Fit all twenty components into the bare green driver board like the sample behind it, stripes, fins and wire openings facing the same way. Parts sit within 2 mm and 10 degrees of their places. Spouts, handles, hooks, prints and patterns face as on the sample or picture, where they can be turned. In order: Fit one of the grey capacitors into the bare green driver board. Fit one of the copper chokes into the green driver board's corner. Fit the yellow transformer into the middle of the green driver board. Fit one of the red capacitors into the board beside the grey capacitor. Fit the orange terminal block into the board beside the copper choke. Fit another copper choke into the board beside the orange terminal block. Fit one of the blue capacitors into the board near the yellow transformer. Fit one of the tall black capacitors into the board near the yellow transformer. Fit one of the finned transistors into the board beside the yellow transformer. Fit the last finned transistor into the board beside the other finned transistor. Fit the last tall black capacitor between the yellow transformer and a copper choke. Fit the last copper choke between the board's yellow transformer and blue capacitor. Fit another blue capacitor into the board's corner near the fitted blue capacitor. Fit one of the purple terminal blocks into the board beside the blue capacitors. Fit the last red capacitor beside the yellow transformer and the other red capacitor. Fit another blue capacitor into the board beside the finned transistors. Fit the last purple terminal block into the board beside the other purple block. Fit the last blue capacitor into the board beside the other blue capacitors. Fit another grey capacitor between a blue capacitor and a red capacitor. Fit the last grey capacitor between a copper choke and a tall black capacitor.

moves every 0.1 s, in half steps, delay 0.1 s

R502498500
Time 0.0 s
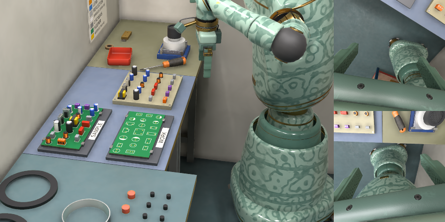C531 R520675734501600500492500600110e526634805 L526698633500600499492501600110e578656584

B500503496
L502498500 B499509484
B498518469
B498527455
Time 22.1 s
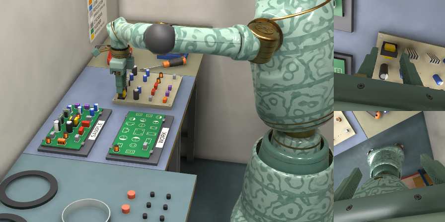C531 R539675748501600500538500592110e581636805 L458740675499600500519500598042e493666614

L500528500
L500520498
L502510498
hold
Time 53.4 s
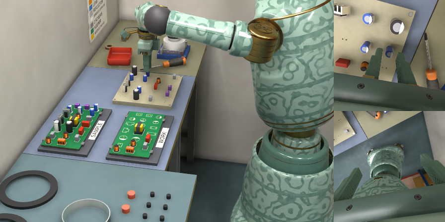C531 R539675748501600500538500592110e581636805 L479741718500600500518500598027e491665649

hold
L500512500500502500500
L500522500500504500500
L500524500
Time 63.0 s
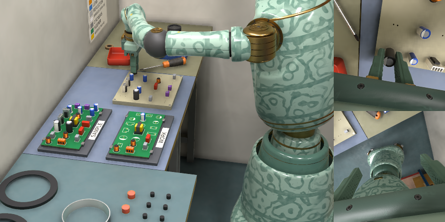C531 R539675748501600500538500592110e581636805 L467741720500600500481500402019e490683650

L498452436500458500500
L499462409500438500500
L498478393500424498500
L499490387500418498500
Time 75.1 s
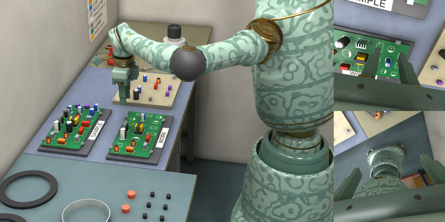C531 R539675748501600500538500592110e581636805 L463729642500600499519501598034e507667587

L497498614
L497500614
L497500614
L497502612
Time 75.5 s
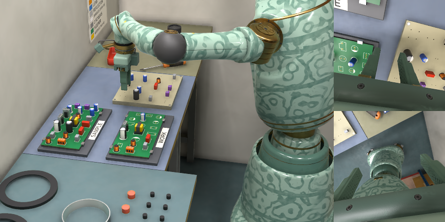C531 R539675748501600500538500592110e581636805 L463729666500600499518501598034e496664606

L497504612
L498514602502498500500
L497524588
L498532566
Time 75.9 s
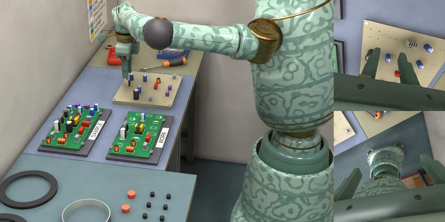C531 R539675748501600500538500592110e581636805 L462731689500600499517501598034e490664626

L498536544
L498532522
L499524508
L500512502
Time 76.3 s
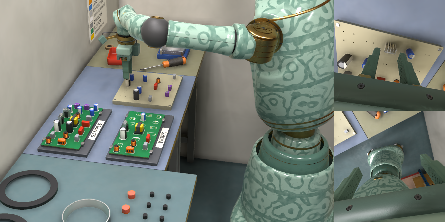C531 R539675748501600500538500592110e581636805 L462738698500600500517500598034e489669632

hold
hold
hold
L502514500
L502526500500502500500
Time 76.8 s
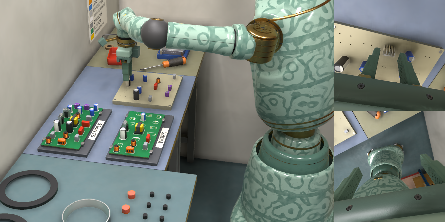C531 R539675748501600500538500592110e581636805 L462739698500600500517500598034e489670632

L500528498500504500500
L500520498
L500510500
L500502500
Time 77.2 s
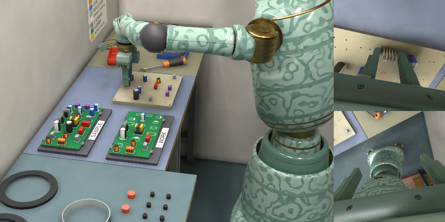C531 R539675748501600500538500592110e581636805 L462745698500600500519500598034e489672632

hold
hold
L502498500500500500466
hold
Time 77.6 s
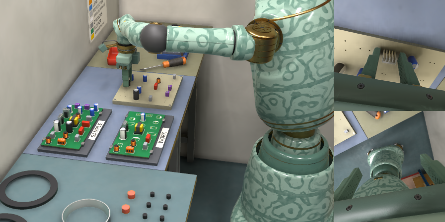C531 R539675748501600500538500592110e581636805 L462745698500600500519500598022e489672632

hold
hold
L500490498
L500476498
L503460486500508500500
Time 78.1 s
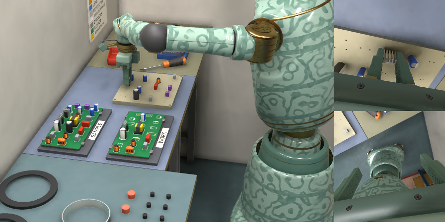C531 R539675748501600500538500592110e581636805 L462743698500600500519500598022e489671632

L506448462500522500500e508466457
L507450432500538500500
L509466408500550500500
L510484396500556500500
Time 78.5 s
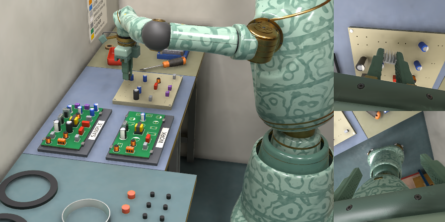C531 R539675748501600500538500592110e581636805 L463734685499600501543500590022e492667618

L510494393498558500500
L510498393498560500500
L510500393498560500500
L511500391498560500500
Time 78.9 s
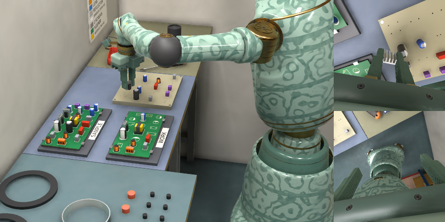C531 R539675748501600500538500592110e581636805 L465733662499600501577501563022e499670597

L511502391498560500500
L510504396498560500500
L511510405498560498500
L510514421498558500500
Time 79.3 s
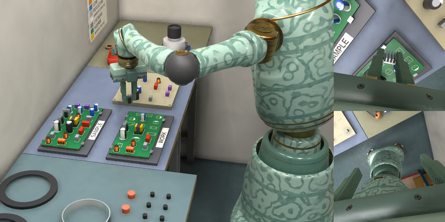C531 R539675748501600500538500592110e581636805 L467734640499600500597501523022e511675581

L506518438500558500500
L504520458500552500500
L502520476500540500500
L501514490498526500500
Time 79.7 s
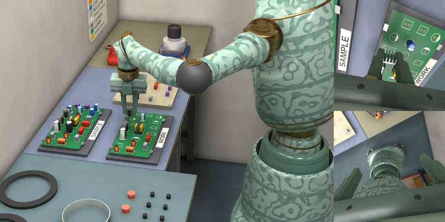C531 R539675748501600500538500592110e581636805 L468738630500600500599500486022e516677576

hold
L502500500
hold
hold
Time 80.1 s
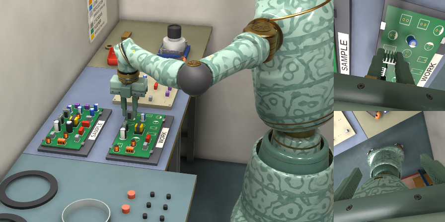C531 R539675748501600500538500592110e581636805 L468739630500600500598500482022e516677576

L502510500
L502522500
L502522500500502502500
L500516500
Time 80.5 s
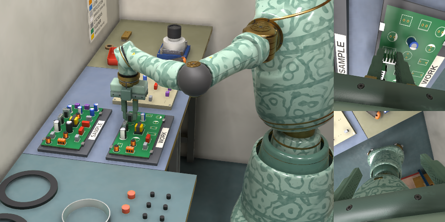C531 R539675748501600500538500592110e581636805 L468743630499600500598500481022e516678576

L500512498
L500510500
hold
hold
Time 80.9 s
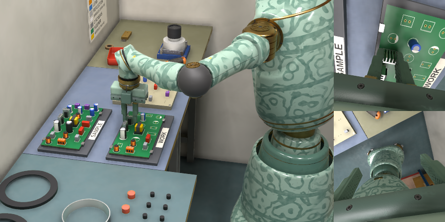C531 R539675748501600500538500592110e581636805 L468744630499600500598501481022e516679576

hold
L502502500502500500510
L502500500
L500498500500500500500
L500492500
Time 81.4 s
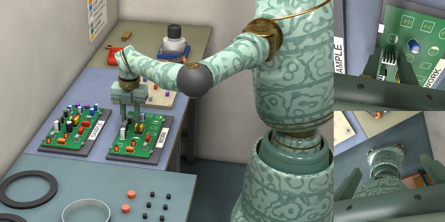C531 R539675748501600500538500592110e581636805 L468745630499600500598501481032e516679576

L502480502
L501468508
L503456528
L505452553e471478527
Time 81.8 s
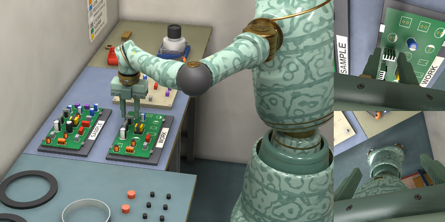C531 R539675748501600500538500592110e581636805 L468738633499600500598501481032e515677577

L505460577
L507474591500498500500
L508488599
L508498599
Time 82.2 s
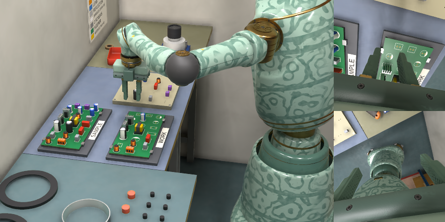C531 R539675748501600500538500592110e581636805 L469732651499600500598501482032e505673588

L507504591
L506510579
L506516565502498500500
L504520547
